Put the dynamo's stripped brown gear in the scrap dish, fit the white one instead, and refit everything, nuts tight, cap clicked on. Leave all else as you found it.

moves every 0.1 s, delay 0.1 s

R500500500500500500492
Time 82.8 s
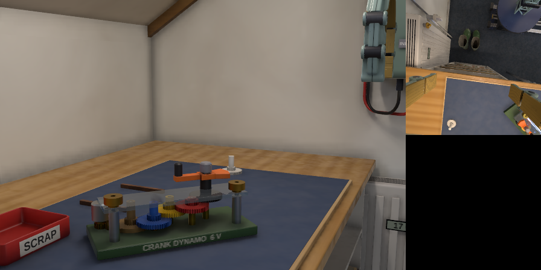C510 R577510450500600500456500410176e619344375

R495501497500504500500
R487503494500511500476
R477507489500520500500
R468509486500527500480
R462510483500532500500
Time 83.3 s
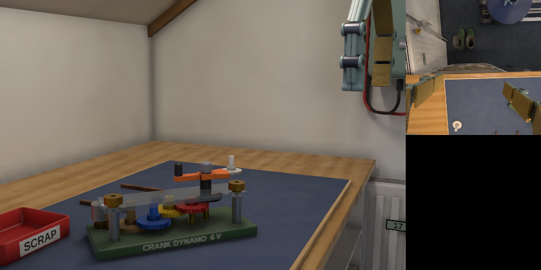C510 R568512445500600500433500426143e613346374

R459510482500534500476
R459510482500534501500
R459510481500534501476
R460511481500534501500
R460511482500535501475
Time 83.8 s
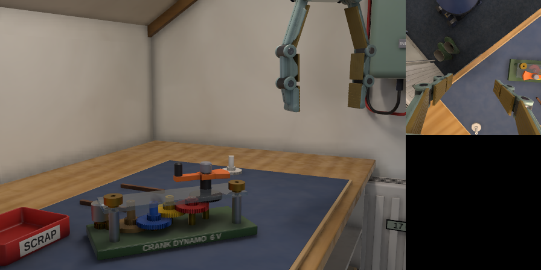C510 R546518435501600500402501482102e599350370

R460511482500535502500
R460511482500534502475
R459511481500534502500
R459510482500534501475
R460511482500534501500
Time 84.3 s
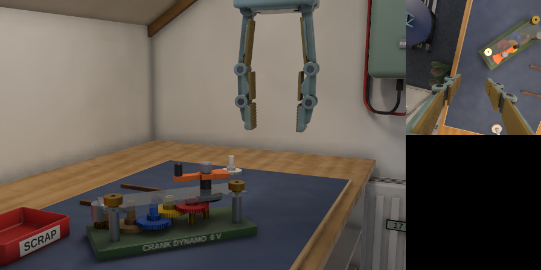C510 R524524425501600500411501546059e585357366

R460511482500534502477
R461510481500534502500
R462510483500533502487
R468508486500527502500
R478507489500519501500
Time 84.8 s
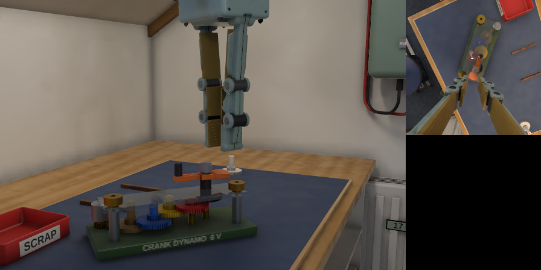C510 R504529415501600500453501588029e572365362

R488503494500511501500
R495501498500504502500
hold
R501500500
hold
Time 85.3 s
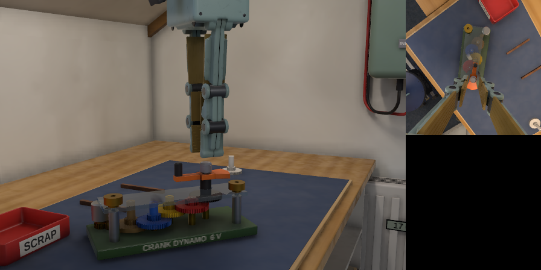C510 R501530414500600500462500592029e570365361

R500504500
R499510500
R499514499
R500513499
R500508499
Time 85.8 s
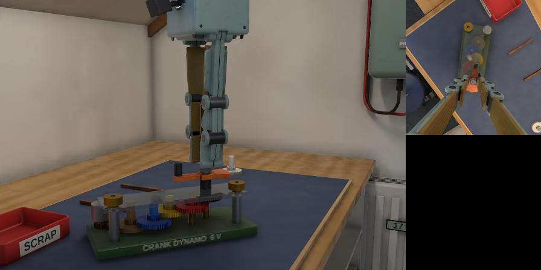C510 R501535414500600500461500592029e568368363

hold
hold
R500499500500500500479
hold
hold
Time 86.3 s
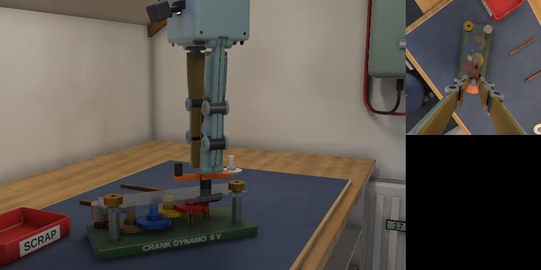C510 R501535413500600500461500592027e568368363

hold
hold
hold
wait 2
R500492500
R500484500
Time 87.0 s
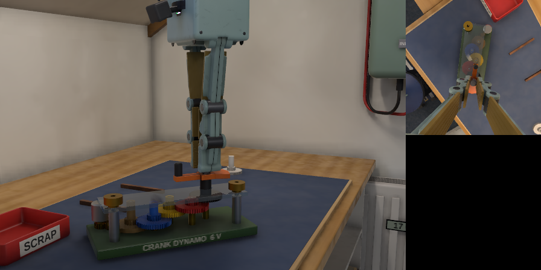C510 R501535414500600500462500592016e569368362

R501478500
R503482501
R513492505
R523503509
R533516514
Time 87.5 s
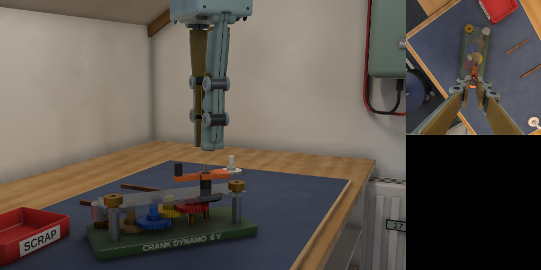C510 R504528415500600500461500592016e573363362

R538525515
R533535513
R523542509
R511545505
R504544502
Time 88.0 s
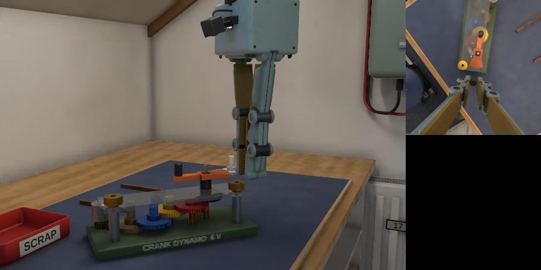C510 R519542421499600499462501592016e576367371

R500534500
R500521499
R500508499
R500502500
hold
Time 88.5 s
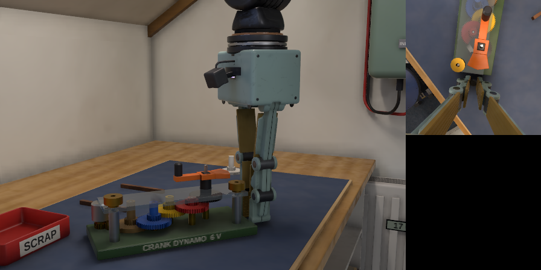C510 R520558422500600500461500592016e571377376

hold
R500500500500500500513
hold
hold
hold
hold
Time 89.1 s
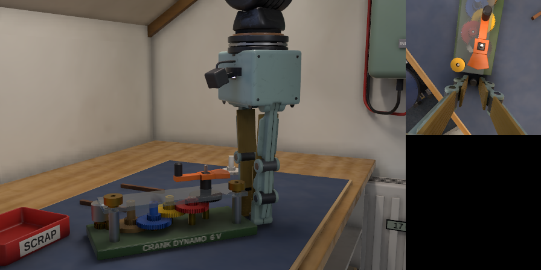C510 R520558422500600500461500592030e571377376

hold
R500492500
R500481500
R500468500
R499461500
R495458498
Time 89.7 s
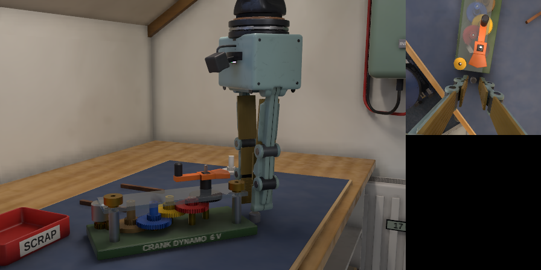C510 R520548422499600500461499592030e575369372

R490459495500500499503
R480469492499500499503
R470481489499500499500
R464495487
R464504485
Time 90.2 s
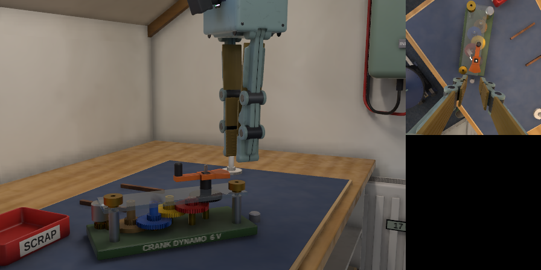C510 R510531418500600500462500592033e573364364

R471507488
R481507492
R491504497
hold
hold
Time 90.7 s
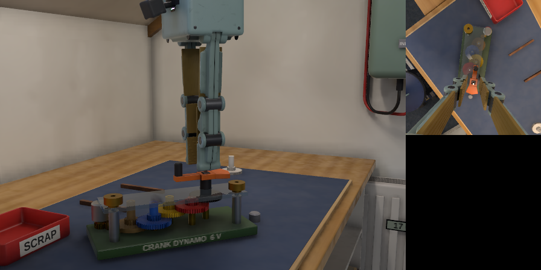C510 R499534413501600500461500592033e567368362

hold
R500505500
R500509500
R500511500
R500508500
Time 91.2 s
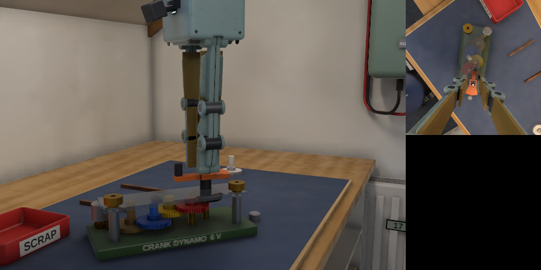C510 R499536413500600500461500592033e567370363

R500504500
hold
hold
R500500500500500500479
hold
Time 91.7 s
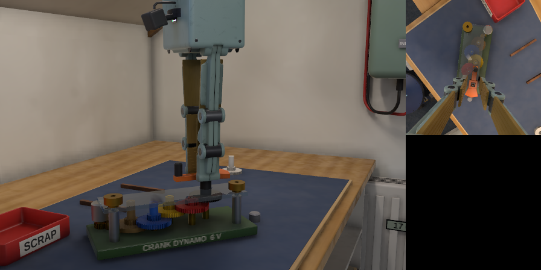C510 R499538413500600500461500592033e566370363

hold
hold
hold
hold
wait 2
R500490500
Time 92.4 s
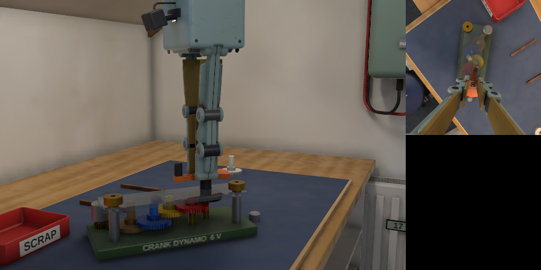C510 R499538413500600500461500592020e566370363

R500481500
R500474499
R501477501
R507486506
R514497514
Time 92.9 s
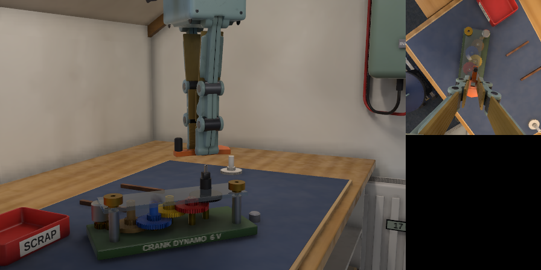C510 R500528414500600500461500592020e571365361

R522506522
R529510528
R532517531
R531524530501500500500
R526532526
